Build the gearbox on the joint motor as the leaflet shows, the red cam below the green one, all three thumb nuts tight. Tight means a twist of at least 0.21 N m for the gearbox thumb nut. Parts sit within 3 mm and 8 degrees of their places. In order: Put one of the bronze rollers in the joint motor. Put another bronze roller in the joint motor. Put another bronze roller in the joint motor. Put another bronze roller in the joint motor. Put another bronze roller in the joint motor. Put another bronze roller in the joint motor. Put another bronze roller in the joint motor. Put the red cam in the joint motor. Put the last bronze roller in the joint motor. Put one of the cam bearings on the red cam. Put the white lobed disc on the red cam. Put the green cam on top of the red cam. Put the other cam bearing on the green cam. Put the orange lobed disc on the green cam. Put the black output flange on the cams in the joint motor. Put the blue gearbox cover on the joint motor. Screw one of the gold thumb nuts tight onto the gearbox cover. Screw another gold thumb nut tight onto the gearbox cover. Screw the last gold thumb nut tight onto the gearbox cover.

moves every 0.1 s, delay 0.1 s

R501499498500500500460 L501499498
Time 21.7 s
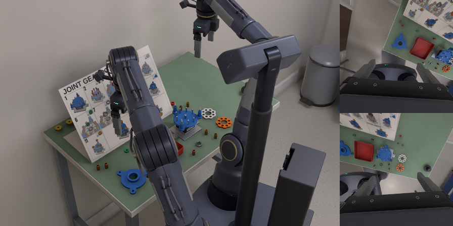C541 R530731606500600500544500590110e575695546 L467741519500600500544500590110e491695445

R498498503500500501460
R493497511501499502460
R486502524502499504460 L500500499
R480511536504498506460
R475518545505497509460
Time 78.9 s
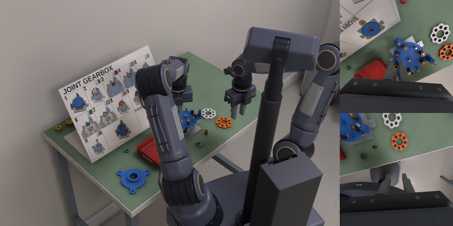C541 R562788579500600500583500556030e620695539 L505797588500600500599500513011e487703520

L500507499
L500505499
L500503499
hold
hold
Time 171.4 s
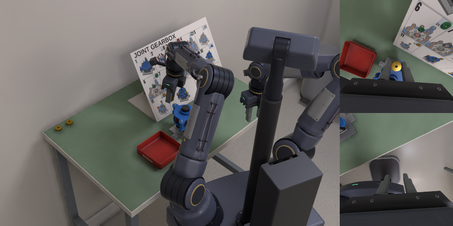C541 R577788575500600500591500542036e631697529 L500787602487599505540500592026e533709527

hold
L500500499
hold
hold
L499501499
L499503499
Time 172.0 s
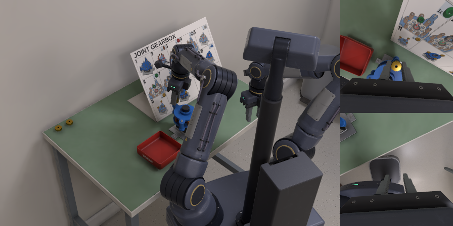C541 R577788575500600500591500542036e631697529 L503790602487599505539500592026e535710528

L499504499
L499503499
L499503499
L499503499
L499502498e504502501
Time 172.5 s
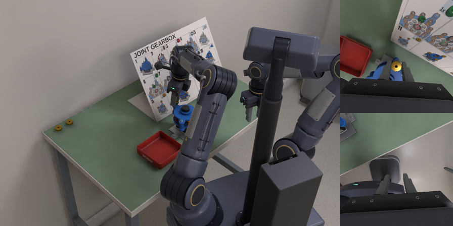C541 R577788575500600500591500542036e631697529 L503792603487599505539500592026e535710529

L500502499501500500500
L500501499
hold
hold
L500501499500499500510
L500501499500499500507
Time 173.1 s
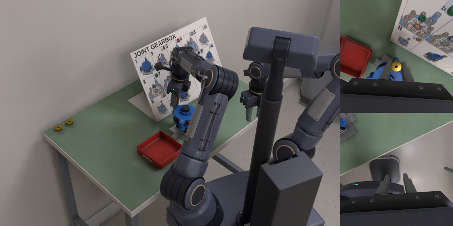C541 R577788575500600500591500542036e631697529 L503792603487599505539500592026e536711529

hold
hold
L500498498500492499500
L500498498499478496500
L500498499499466495500
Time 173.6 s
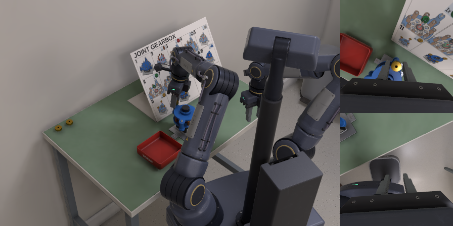C541 R577788575500600500591500542036e631697529 L503792602488599504531500595033e536711529

L500499499500459494500
L501500498501456494500
L500499498501454494500e506509507
L500499499502454496500
L500499499502454497500
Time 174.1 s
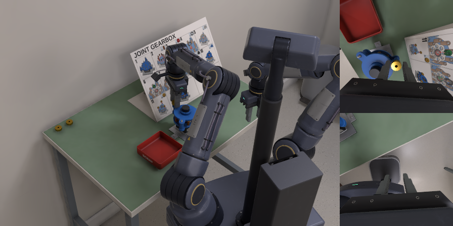C541 R577788575500600500591500542036e631697529 L503792602498600499455500589033e538716534

L500500498501457498500
L499500499500460499500
L500500499500471500467
hold
hold
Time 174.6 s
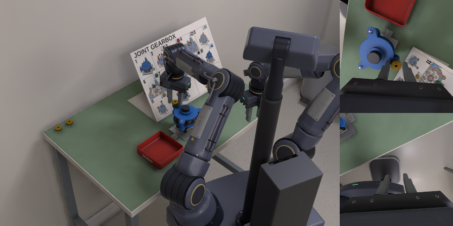C541 R577788575500600500591500542036e631697529 L504792602500600500410500543032e542720536

L499499499500500500500
hold
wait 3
L499499499500518500500e498498499
L499499499500537500500
L499499499501550500500
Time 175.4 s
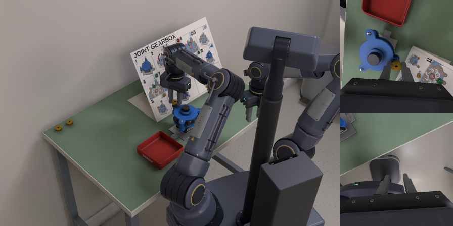C541 R577788575500600500591501542036e631697529 L504792602500600500418500558025e542719536

L499499499501556500500
L499499499500559500500e484489495
L499499499500560500500
L499499499500560500500
L499499499500559500500
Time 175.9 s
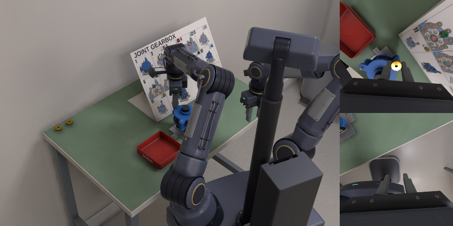C541 R577788575500600500591501542036e631697529 L504792602500600500509500600025e534713533

L499499499500559500500e482491497
L499499499500561500500
L499499499500561500500
L499499499500561499500e479494497
L499500499500561499500
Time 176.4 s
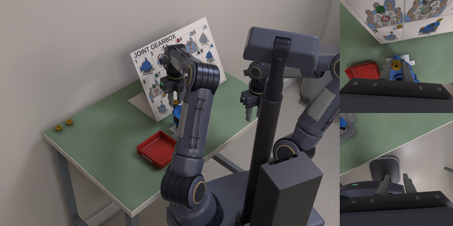C541 R577788575500600500591501542036e631696529 L504793602500600500593500537025e523708531

L500500499500560500500
L500500499500560500500
L500500499500559499500e481498499
L500500499500560499500
L500500499500560500500
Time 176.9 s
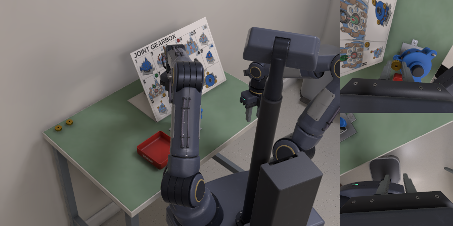C541 R576788575500600500591501542036e631697529 L504793602500600500574500433025e512706530

L500500499500560500500
L500500499500561499500e483500500
L500500499500559499500
L500500499500560500500
L500500499500561500500
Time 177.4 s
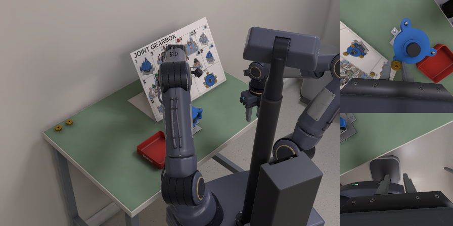C541 R576788575500600500591501542036e631697529 L504793602500600500474500403025e503706529

L500500499500559499500
L500499499500551499500
L500499499500538500510e493502501
L500499499500522500508
hold
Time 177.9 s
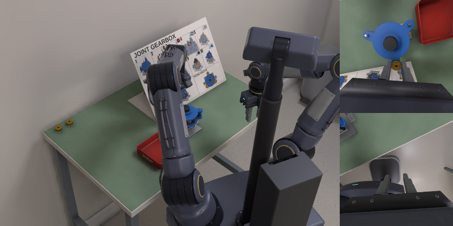C541 R576788575500600500591500542036e631697529 L504793602500600500409500459025e494707529

L500499499500501500500
hold
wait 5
L500500498
hold
hold
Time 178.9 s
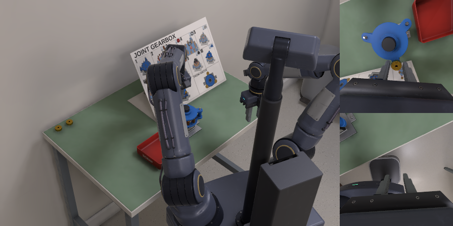C541 R576788575500600500591500542036e631697529 L504793602500600500408500462033e494707529

hold
L500499499500482500500
L500499499500463500500
L501499499500450500500
L500499499500443500500
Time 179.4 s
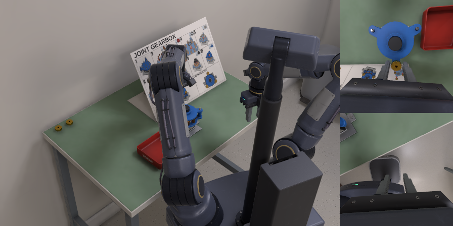C541 R576788575500600500591500542036e631697529 L504793602500600500426500433033e496707529

L500499499500439500500e519498500
L500500499500440500500
L500499499500439500500
L499499499500438500500
L500499499500439500500e521501501
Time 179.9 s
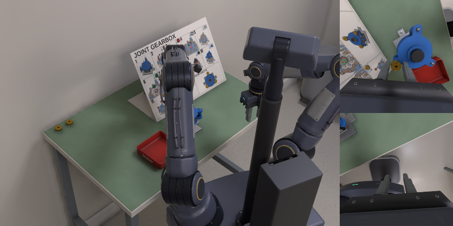C541 R576788575500600500591500542036e631697529 L504793602500600500527500404033e505706529

L500500499500439500500
L500500499500440500500
L499500499500439500500
L500499499500439500500e523504503
L500499499500439500500
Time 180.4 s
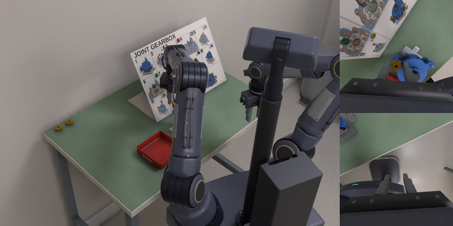C541 R576788575500600500591500542036e631697529 L504793602500600500598500482033e515706530

L500499499500439500500
L499500499499439500500
L499500499499440500500e522509504
L500499499500438500500
L500499498500439500500
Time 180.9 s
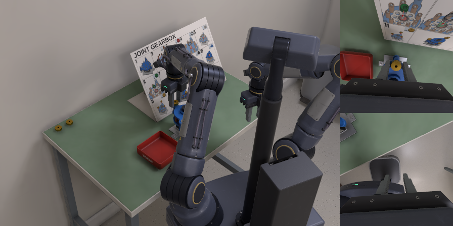C541 R576788575500600500591500542036e631697529 L504793602500600500559500581033e526710532

L500500498500438500500
L500500499500440500500e521513505
L499499499500440500500
L500499499500439500500
L499499499500441500500
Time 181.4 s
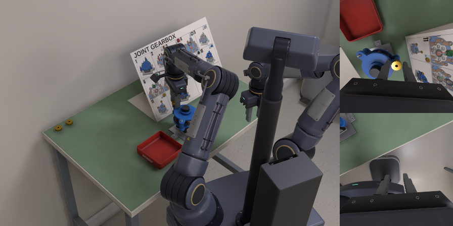C541 R577788575500600500591500542036e631697529 L504793602500600500453500588033e537715534

L500500499500449500500e516514505
L500500499500461501467
L500500499500478500500
L499499499
hold
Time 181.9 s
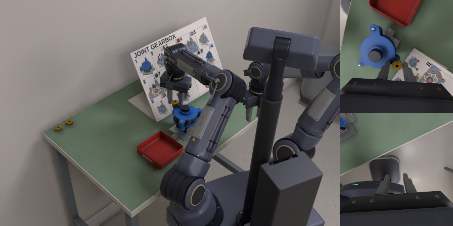C541 R577788575500600500591501542036e631697529 L504793602500600500407500537032e544721536

hold
hold
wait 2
L500499498500518500500
L500499498500537500500
L500499498500551500500
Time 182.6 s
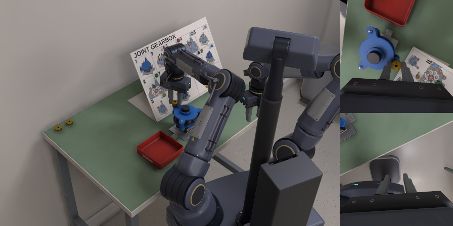C541 R577788575500600500591501542036e631697529 L504793602500600500414500552025e543720536

L500499498500559500500e485488496
L500499498500562500500
L500499498500562500500
L500499499500561500500
L500499499500561500500e481490497
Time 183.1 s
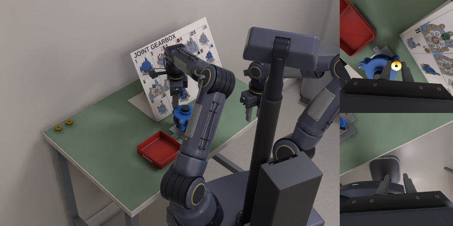C541 R577788575500600500591501542036e631697529 L504793602500600500504500600025e534713533

L500499499500561499500
L500499499500562499500
L500499499500560500500e480493497
L500499499500561500500
L500499499500560499500
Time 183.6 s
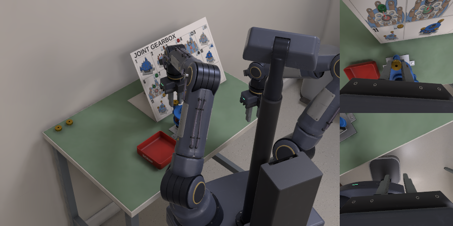C541 R576788575500600500591500542036e631697529 L504793602500600500591500540025e523708531

L500499499500562500500e480496499
L500499499500562500500
L501499499500560499500
L501499499500560500500
L501499499500561500500e482499500
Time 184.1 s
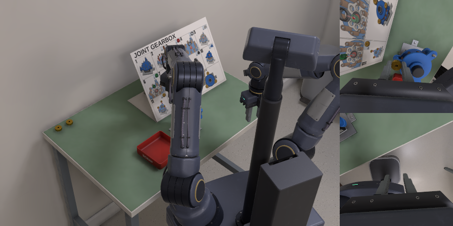C541 R576788575500600500591500542036e631697529 L504793602500600500576500435025e512706529

L501499499500561499500
L501499499500561499500
L501499499500561500500e484502501
L501499499500562500500
L501499499500560499500
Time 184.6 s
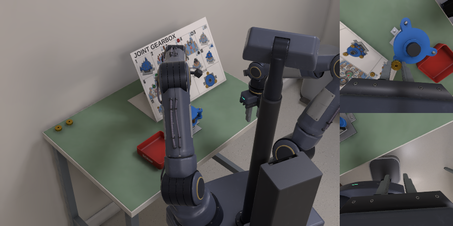C541 R576788575500600500591500542036e631697529 L503793602500600500474500403025e502706529

L501499498500559499500
L501499498500550500500
L501499498499539500510e492502502
L501499498499521500508
L501499498500508500500
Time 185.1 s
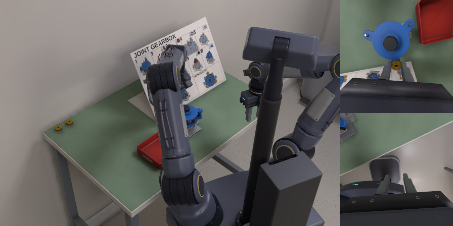C541 R576788575500600500591500542036e631697529 L504793602500600500409500459025e494707529

hold
hold
hold
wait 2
L500500499500482500500
L499500499500463500500
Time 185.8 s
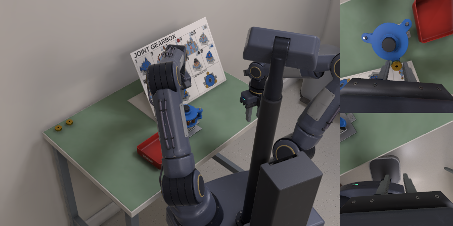C541 R576788575500600500591500542036e631697529 L504793602500600500408500462033e494707529

L500499499500451500500
L499499499500446500500e516498500
L500499499500445500500
L500499499500444500500
L500499499500444500500
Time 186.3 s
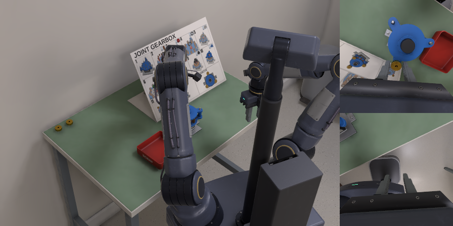C541 R576788575500600500591500542036e631697529 L504793602500600500468500405033e501706529

L500500499500445500500e519500501
L500500499500444500500
L500499499500443500500
L499499499500444500500
L499499499500444500500
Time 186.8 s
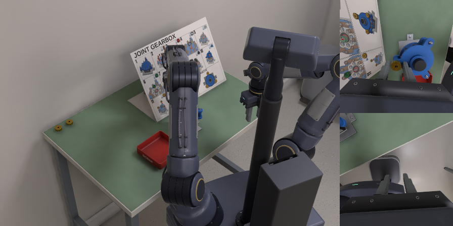C541 R577788575500600500591500542036e631697529 L504793602500600500565500424033e510706529

L500500499500444500500e521503502
L500499499500444500500
L500499498500444500500
L500499499500445500500
L500500499500444500500e521508504
